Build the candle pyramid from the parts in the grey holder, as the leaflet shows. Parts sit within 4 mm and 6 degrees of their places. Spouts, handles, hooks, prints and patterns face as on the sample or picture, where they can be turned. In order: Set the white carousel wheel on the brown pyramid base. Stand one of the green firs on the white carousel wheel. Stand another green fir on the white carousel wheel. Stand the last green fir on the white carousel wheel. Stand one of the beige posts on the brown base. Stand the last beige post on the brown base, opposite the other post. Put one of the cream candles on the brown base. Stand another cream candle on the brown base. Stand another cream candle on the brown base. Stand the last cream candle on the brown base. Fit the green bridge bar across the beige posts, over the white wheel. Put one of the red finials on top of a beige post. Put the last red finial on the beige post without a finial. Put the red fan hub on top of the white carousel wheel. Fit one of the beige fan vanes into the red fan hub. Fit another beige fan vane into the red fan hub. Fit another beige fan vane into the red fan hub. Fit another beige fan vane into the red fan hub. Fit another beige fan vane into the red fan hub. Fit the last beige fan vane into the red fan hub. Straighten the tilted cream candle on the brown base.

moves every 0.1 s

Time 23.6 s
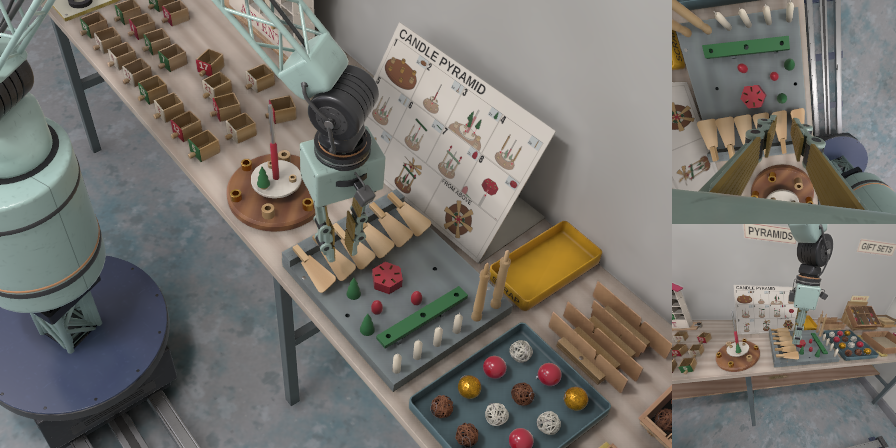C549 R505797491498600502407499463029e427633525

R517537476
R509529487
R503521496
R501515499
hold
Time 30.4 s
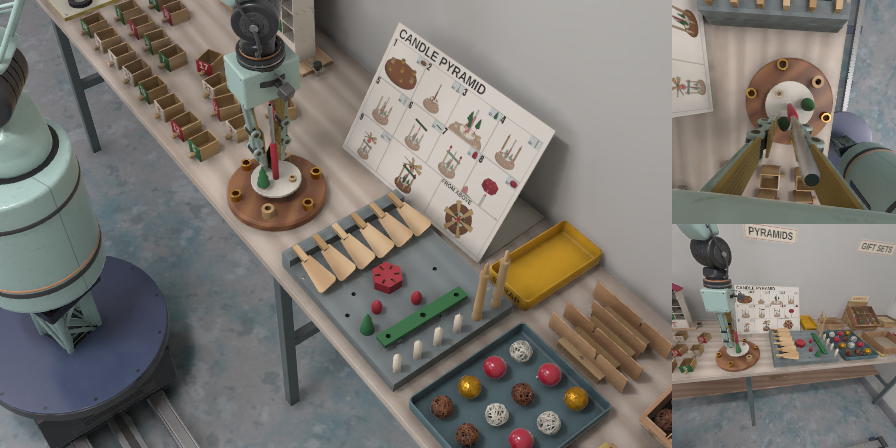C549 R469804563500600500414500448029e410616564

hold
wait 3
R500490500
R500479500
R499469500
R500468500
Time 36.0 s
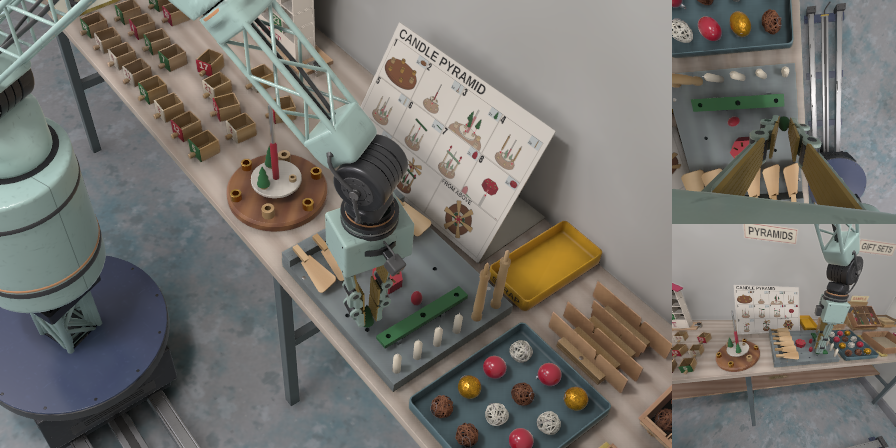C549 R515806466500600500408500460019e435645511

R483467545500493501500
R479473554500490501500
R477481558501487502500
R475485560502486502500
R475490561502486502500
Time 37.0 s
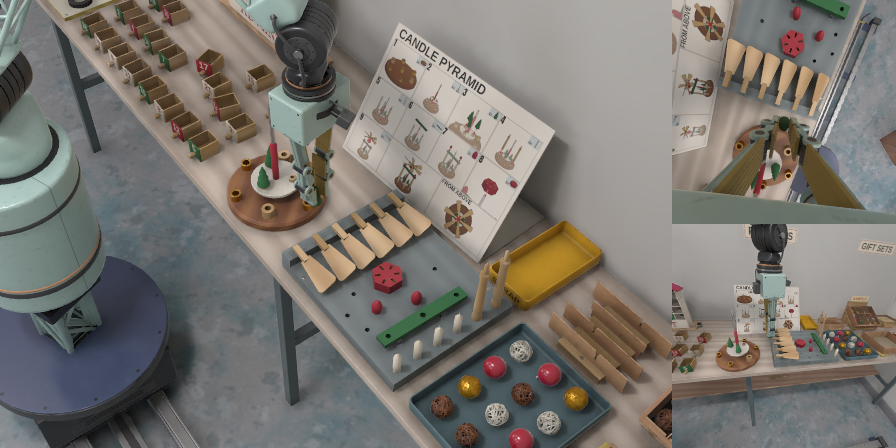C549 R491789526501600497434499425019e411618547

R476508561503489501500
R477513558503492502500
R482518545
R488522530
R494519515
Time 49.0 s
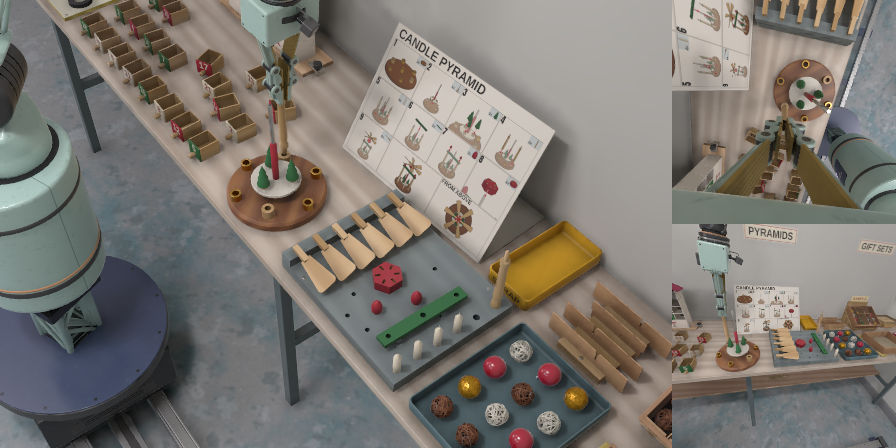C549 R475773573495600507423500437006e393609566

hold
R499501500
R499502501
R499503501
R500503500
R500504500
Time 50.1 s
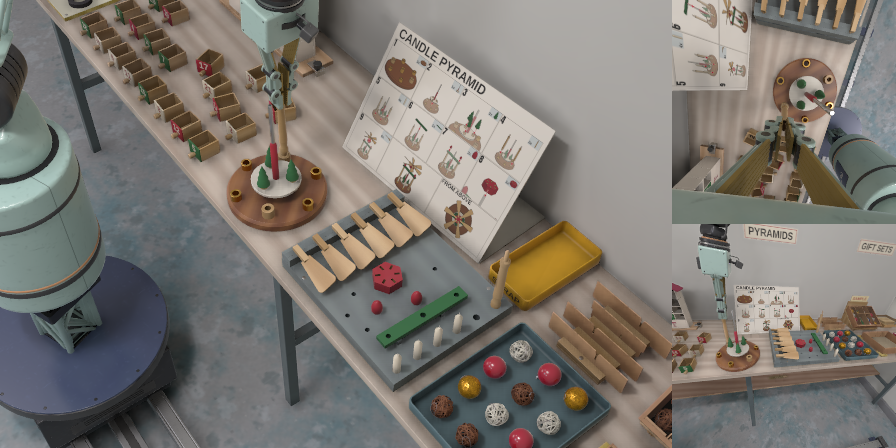C549 R475776573495600507423500437006e395609566

R500513500
R500514500
R499514500
R499513500
R500513500
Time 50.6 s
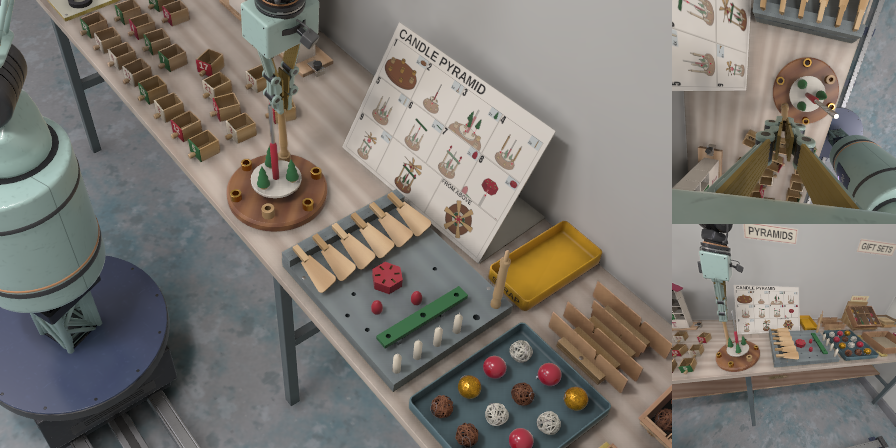C549 R475779573495600508423501437006e397610566

R500512500
R499506500
R499500500
R499499500
hold
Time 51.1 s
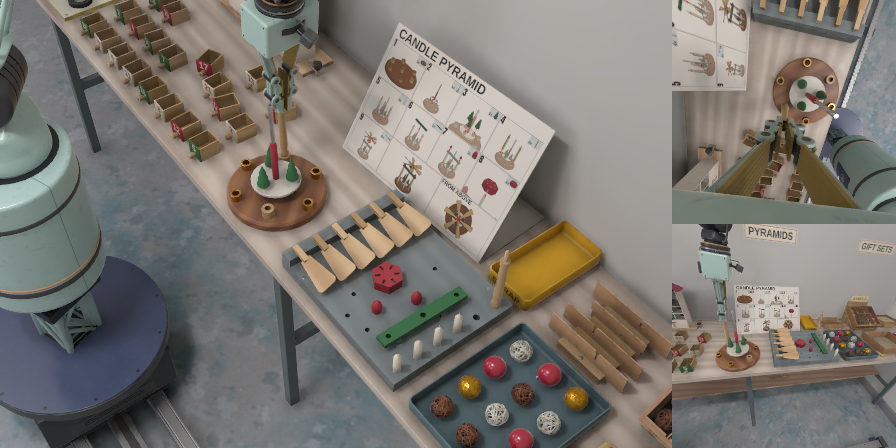C549 R475779573495600507423501437006e397610566

R500498500
hold
R500499500500500501510
hold
hold
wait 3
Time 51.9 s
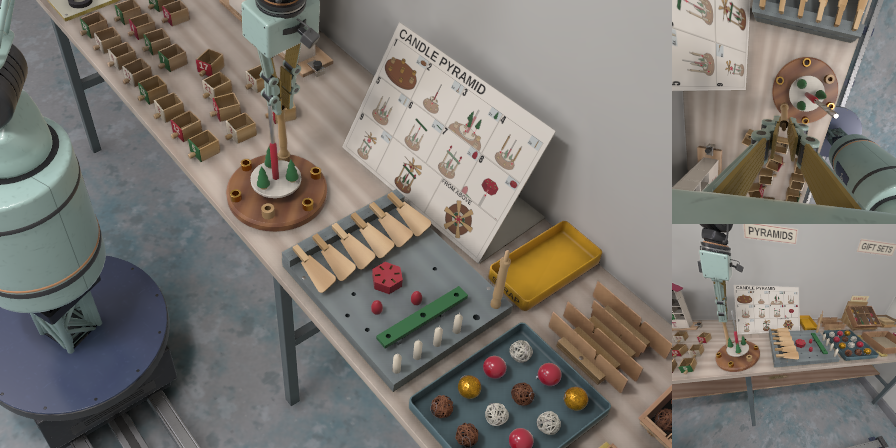C549 R475779573494600507423500437016e397610566

R501488499500500500503
R503474497
R509459490
R518453482
R529455472499500500500
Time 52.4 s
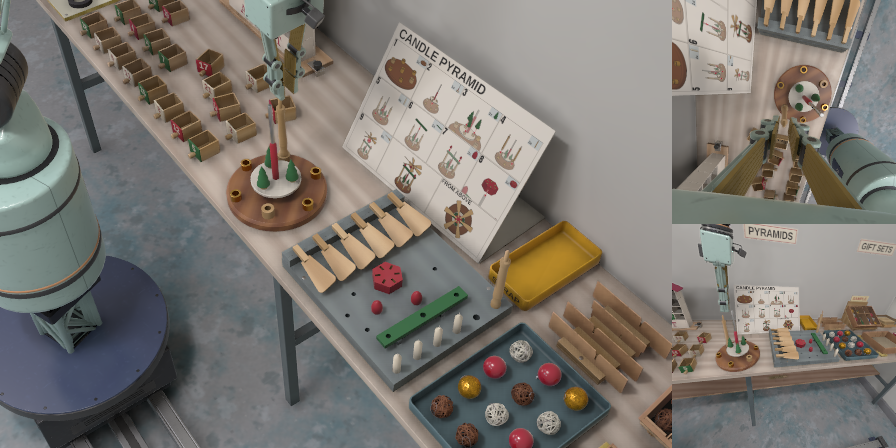C549 R479764569495600507423500437019e390607565

R538463464
R544474459499500500500
R547482455499500499500
R547489454498500499500
R548494454497500498500
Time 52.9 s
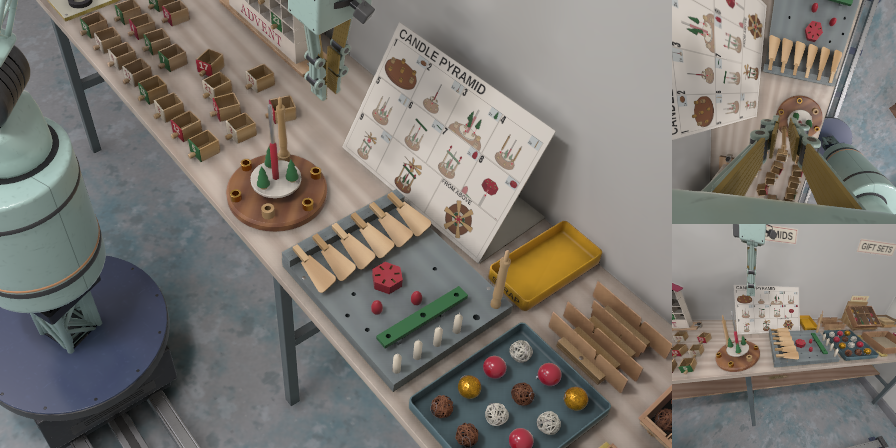C549 R501750549495600507423500437019e401612557

R549498454
R549501453
R550505452497500498500
R549508453497500497500
R548510453
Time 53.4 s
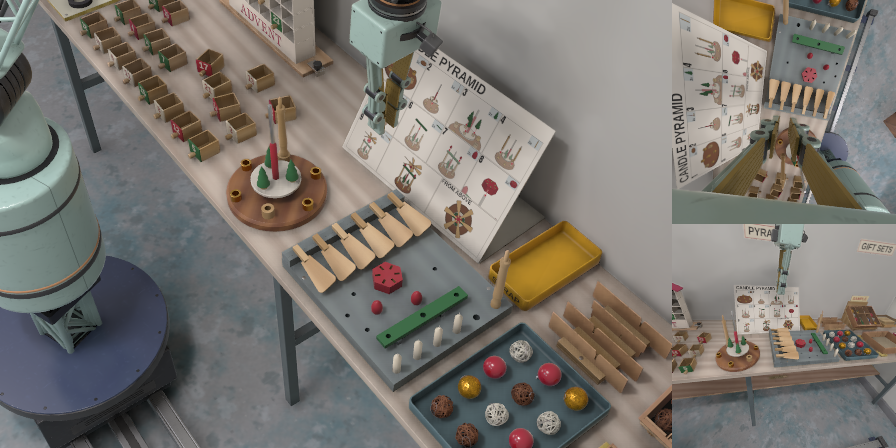C549 R523749527495600505423499436019e421624546

R549512453497500497500
R548515454
R548517455497500497500
R547520454
R547522455498500497500
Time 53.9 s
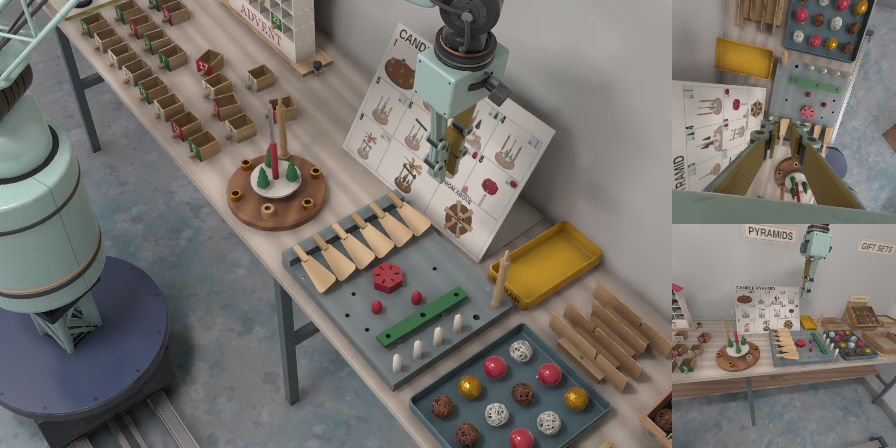C549 R550756502497600503423499436019e443644533

R547526456498501496500
R545530457
R541535461498500497500
R536540465
R524538477
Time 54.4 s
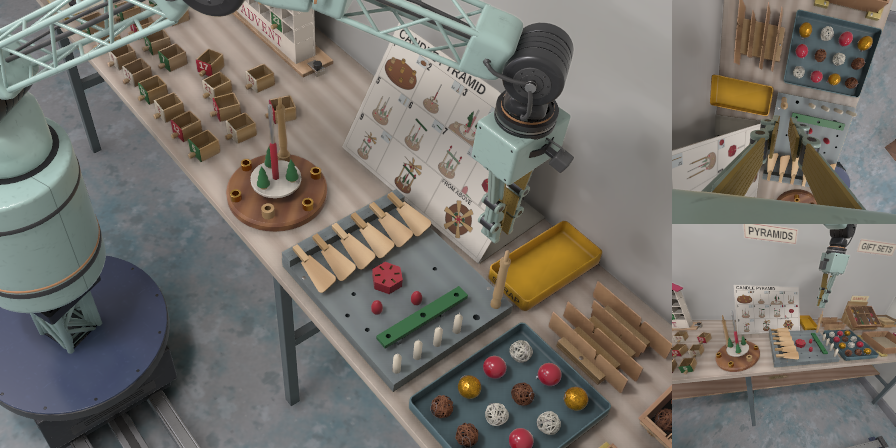C549 R572772481498600502423500437019e463672520

R513532488
R505521496
R502514498498500498500
R500507500
hold
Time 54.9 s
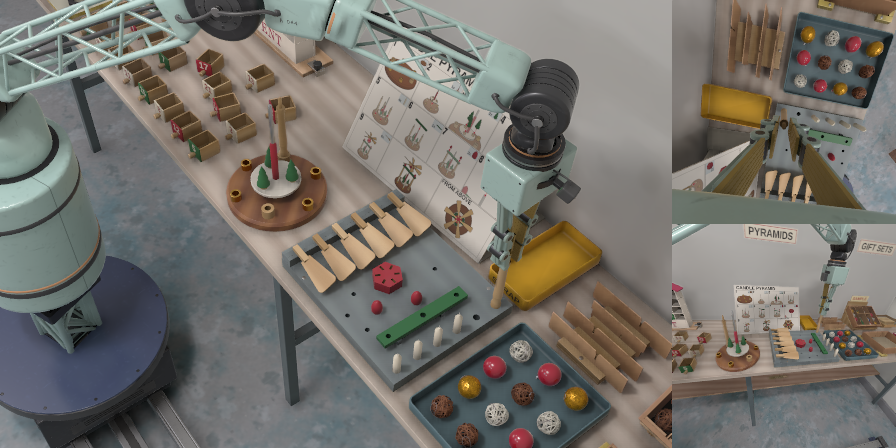C549 R575782478500600500423500437019e466678518

hold
R501500500500500500481
R501501500
hold
R500500501
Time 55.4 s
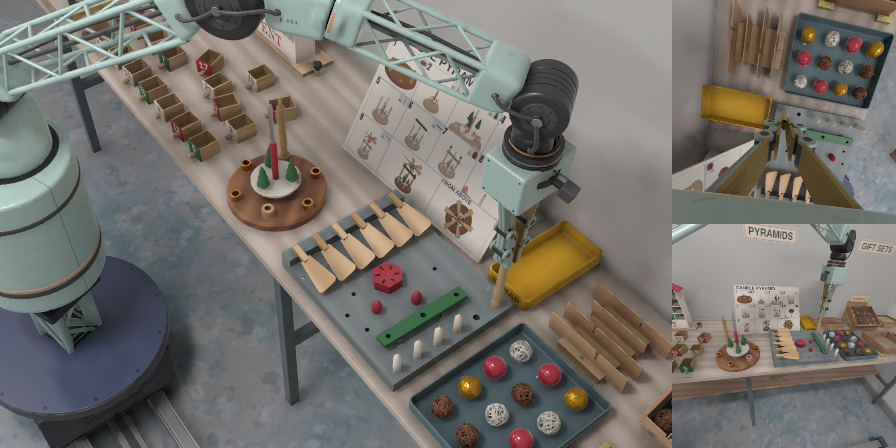C549 R575782478500600500422500437007e466678518

hold
hold
hold
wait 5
R500491500
R499481500
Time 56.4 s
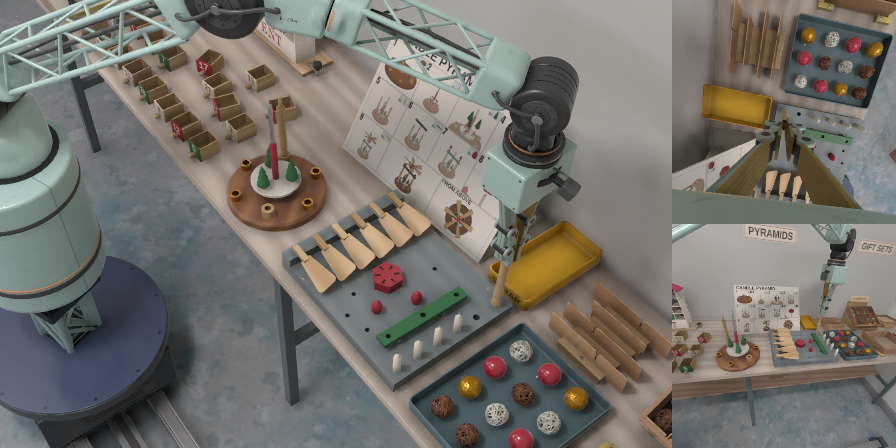C549 R575782478500600500423500437006e466677518

R493472504
R485471508
R473473515
R462477520
R455482525
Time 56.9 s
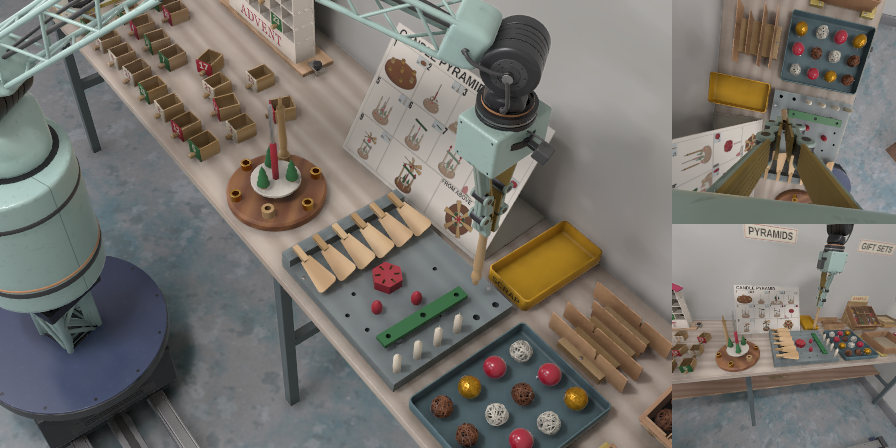C549 R563767485501600500423501437006e455660523

R450484527
R446487529
R443489530
R442491532
R441493532
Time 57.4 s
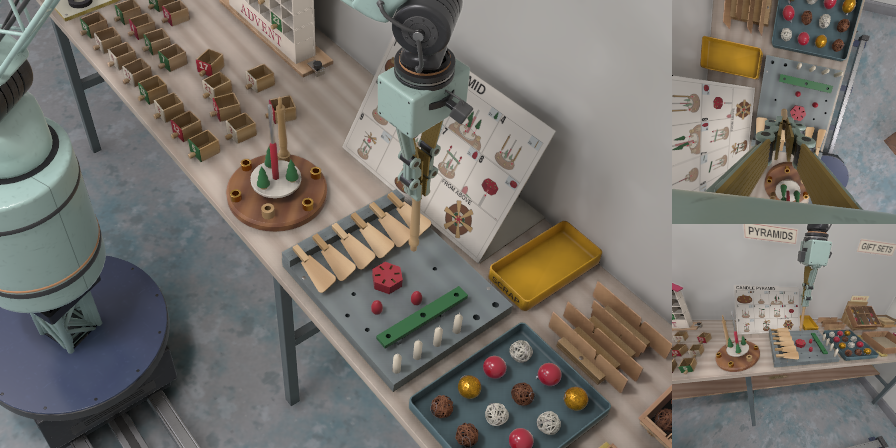C549 R534762501502600499422501437006e431633534

R440495532
R440496532
R441498532
R441499532
R441501532
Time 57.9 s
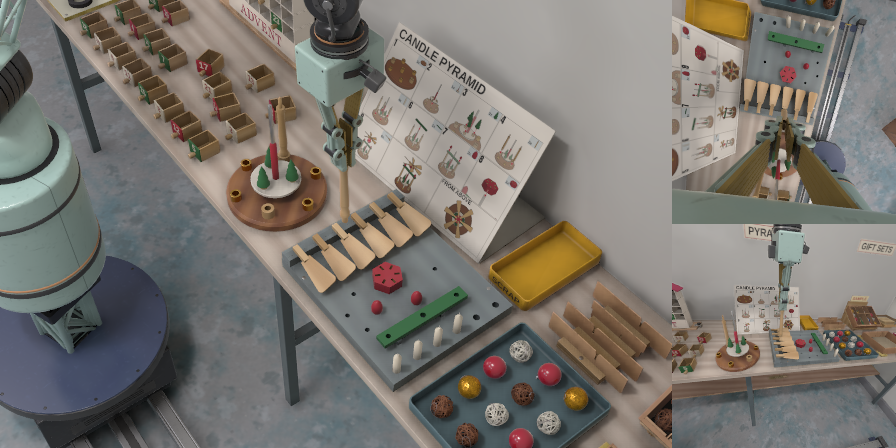C549 R502761517502600499422501437006e406616545

R441503532
R441506532
R442510532
R447514529
R459518522
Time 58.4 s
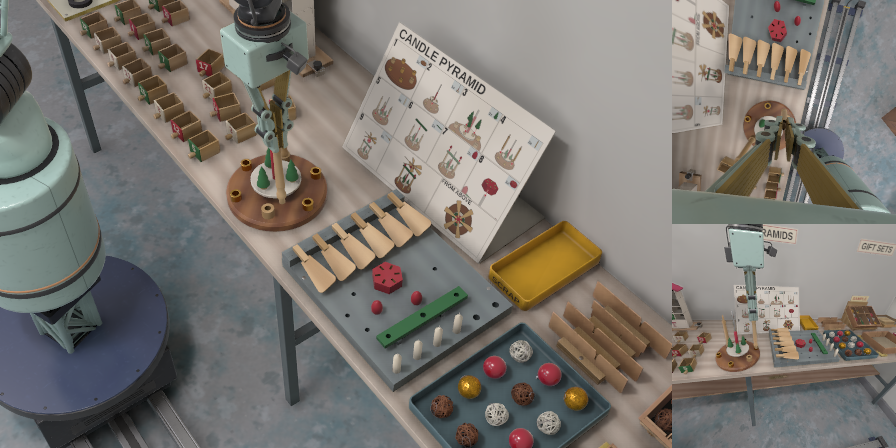C549 R473766533502600499422501437006e384606554

R474520514
R488517506
R498512502
R501507500
hold
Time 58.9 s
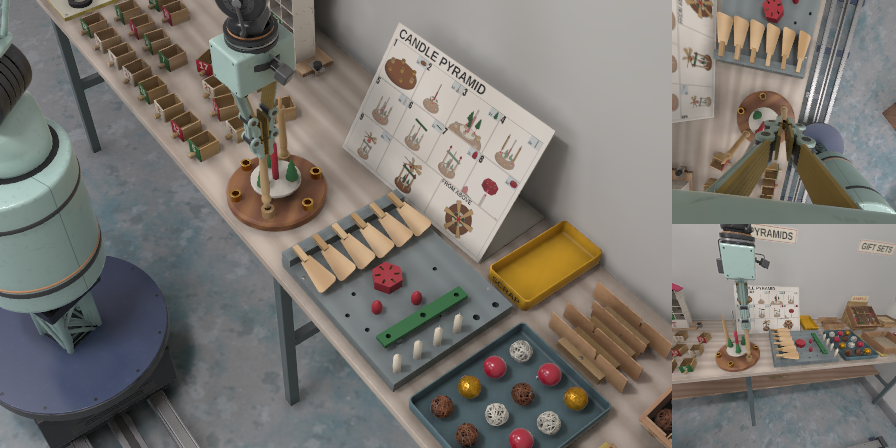C549 R468773535499600500422500437006e385606554

hold
R500500500
hold
hold
R500501500
hold
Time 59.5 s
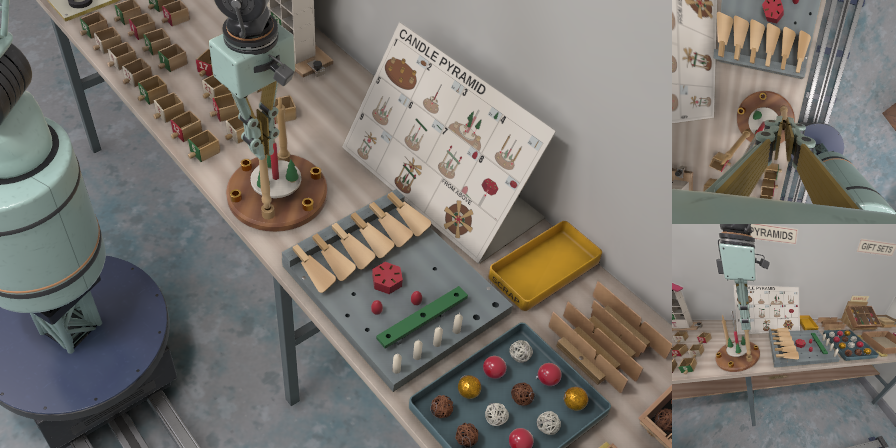C549 R468773535500600500422500437006e385606554

R500503500
R500503500
R501504500
R501503500
R501506500
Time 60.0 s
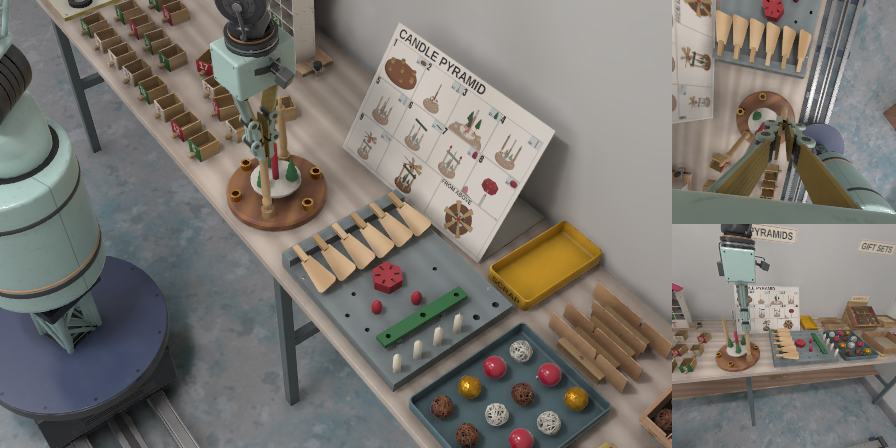C549 R468774535500600500422500437006e386607554

R500508499
R500511499
R500512500
R500514500
R500514500
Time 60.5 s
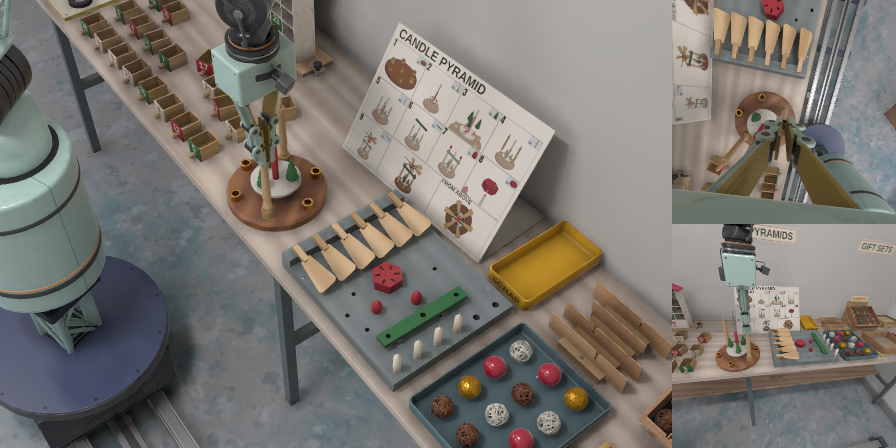C549 R468778535500600500422500437006e389608553

R499514500
R499514500
R499513500
R500512500500500500500
R500506500
R499500500
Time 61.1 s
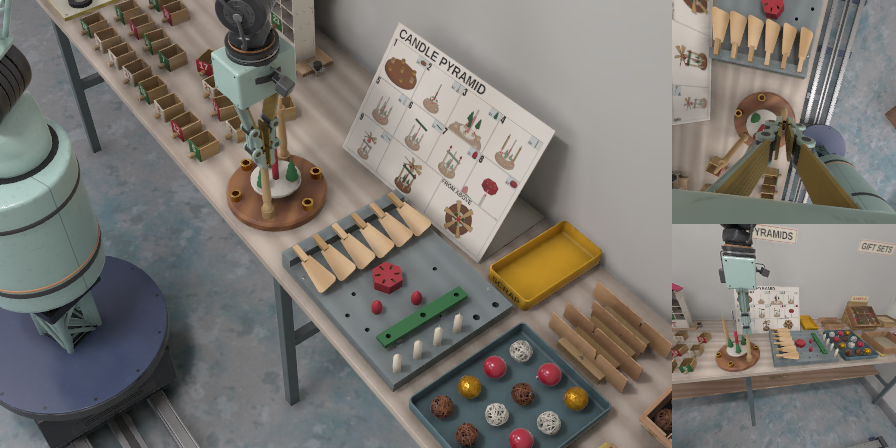C549 R468779535500600500423500437006e390608553

R499499500
hold
hold
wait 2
R500498500500500500510
hold
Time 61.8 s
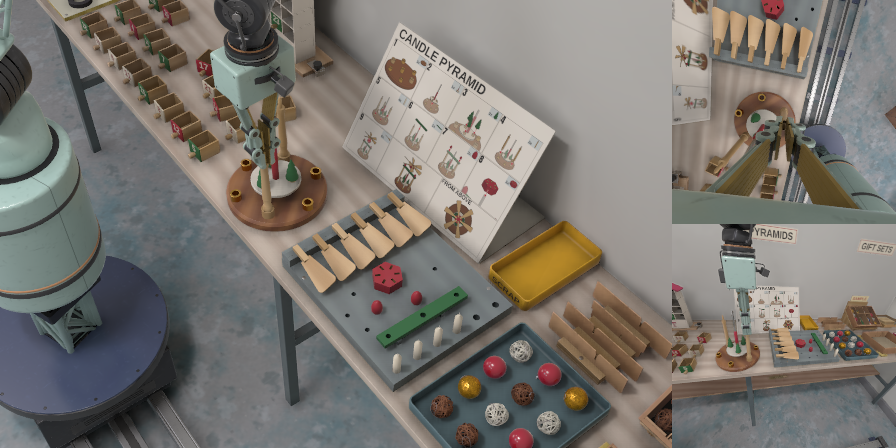C549 R468779535500600500423500437008e389608553

hold
R500500500
hold
hold
hold
R501489499500500500509
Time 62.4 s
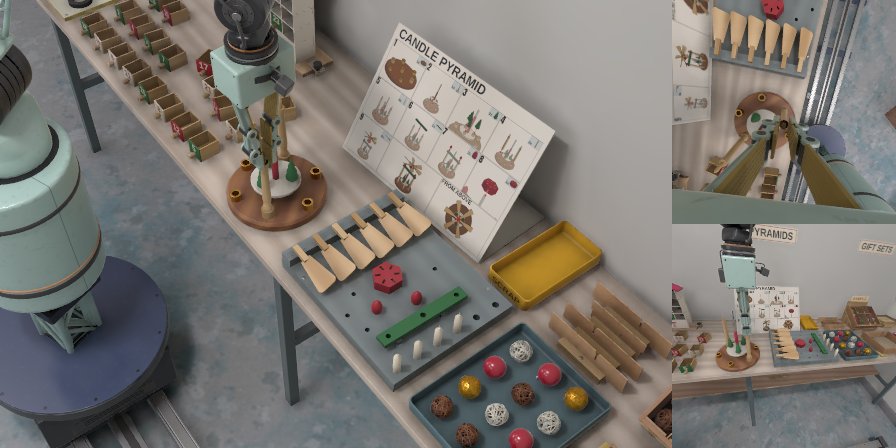C549 R468778535500600500423500437016e389608553

R503477496
R509465486500501500500
R517464474500504501500
R525469460500508501500
R532479452500511500500
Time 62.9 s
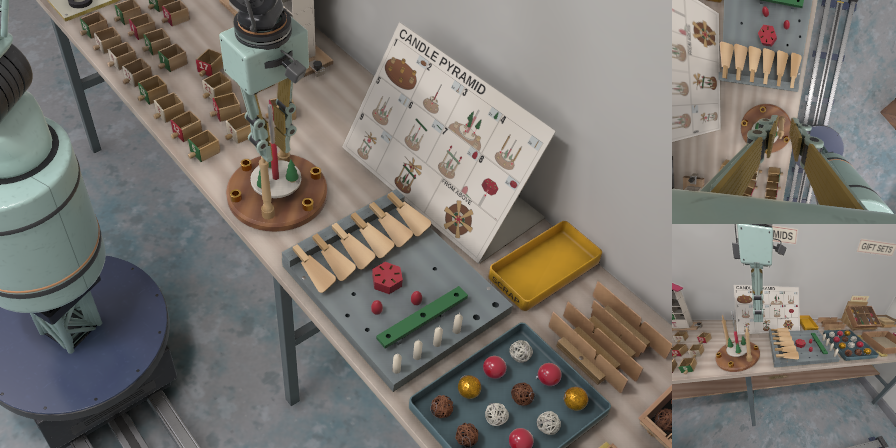C549 R476762523500600500418500443025e385606551

R535490447500514500500
R535497445499516500500
R535503445499516500500
R535507445498516500500
R536511445498516499500
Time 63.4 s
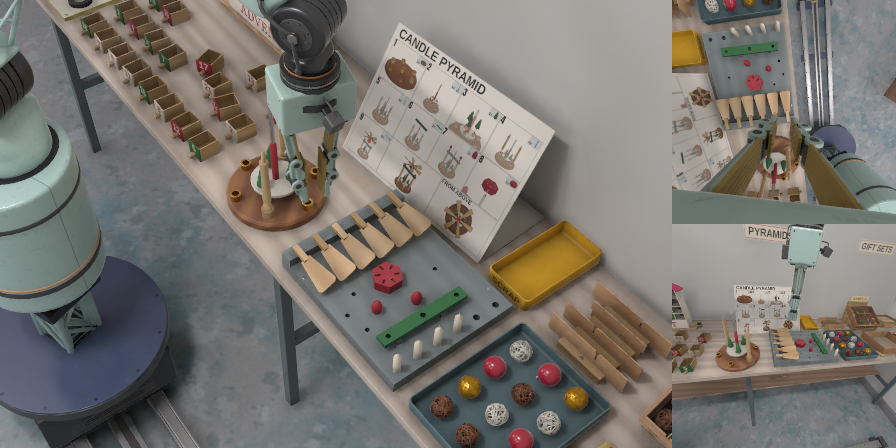C549 R494761495499600502405499468025e401615537

R535514445498516499500
R534517445498516499500
R534520447497516499500
R534523448497516498500
R533527449498515498500
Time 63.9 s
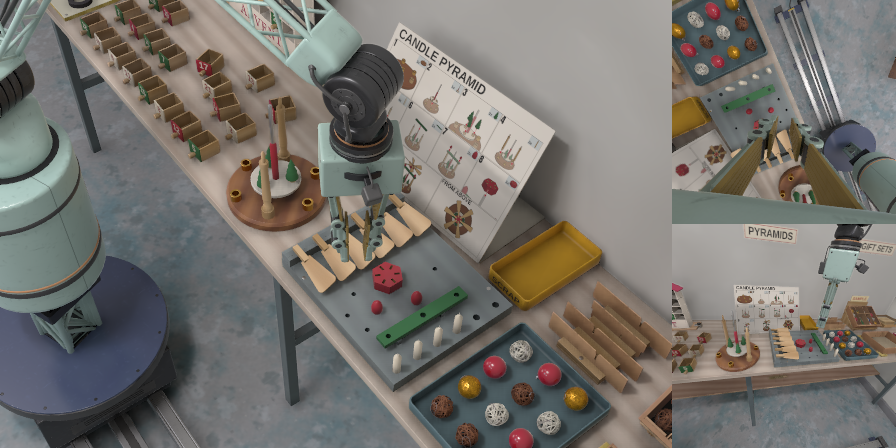C549 R512770468499600502400499496025e420630520

R532531450498515498500
R530535453498514498500
R528541457497511498500
R525547462498507498500
R518553473498504498500
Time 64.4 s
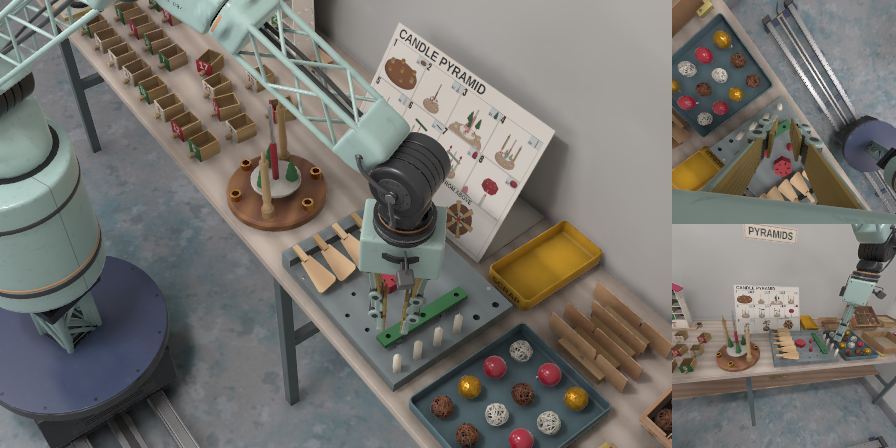C549 R527790447498600502401498515025e437651503

R510554483
R505545493
R502533497
R500521500
R500514501
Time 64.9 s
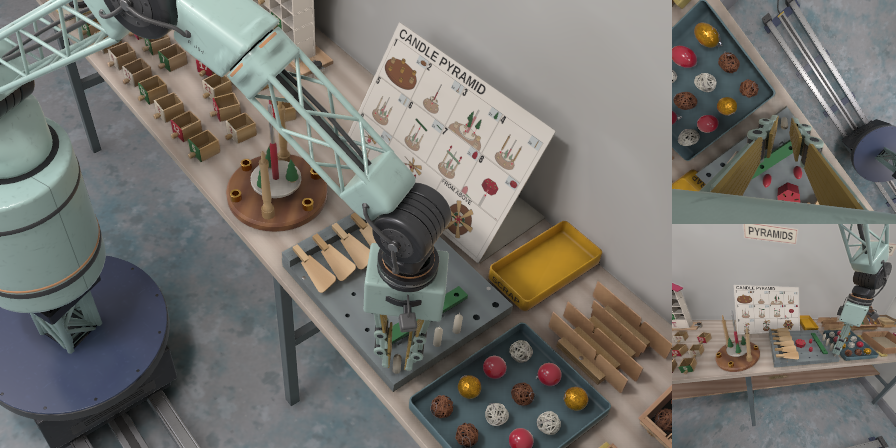C549 R528809444500600501401499515025e444661497

R500506500
R500502500
hold
hold
R500500500500500500475
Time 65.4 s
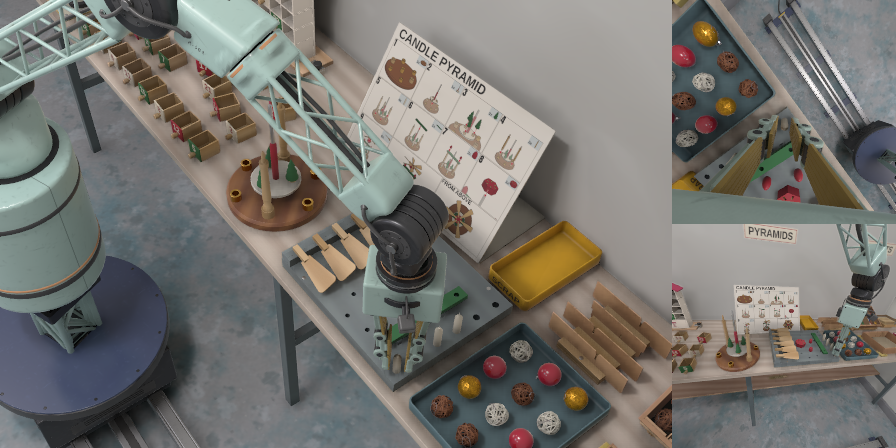C549 R528810444500600500401500515025e444661497

hold
hold
hold
hold
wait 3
R500491500
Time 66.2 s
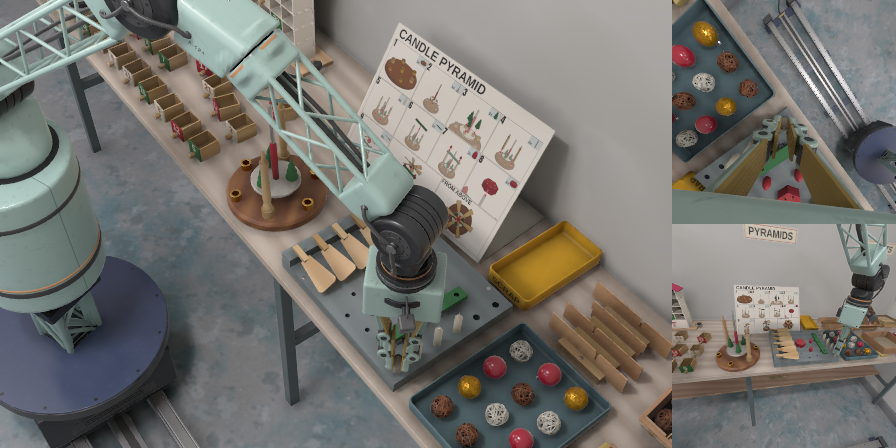C549 R528810444500600500401500515012e444662497

R499481500
R496472503
R491471507
R478468517
R465464526
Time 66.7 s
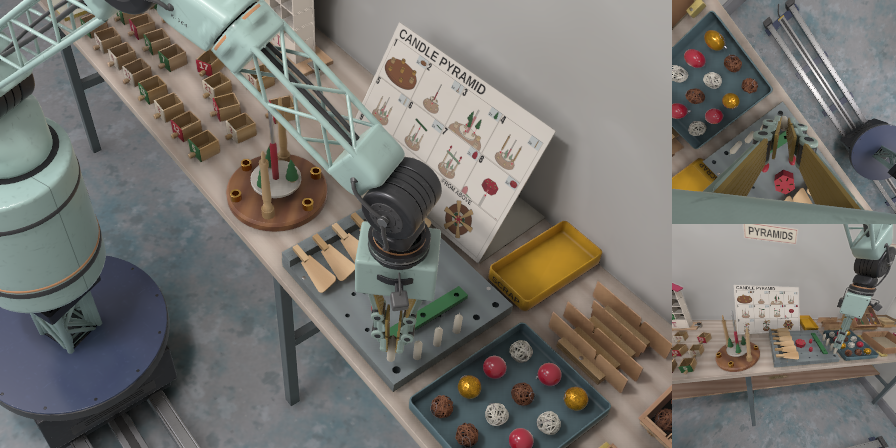C549 R524797447501600500401501515012e437652501

R457465533
R455468537
R456472540
R456473542
R457476544
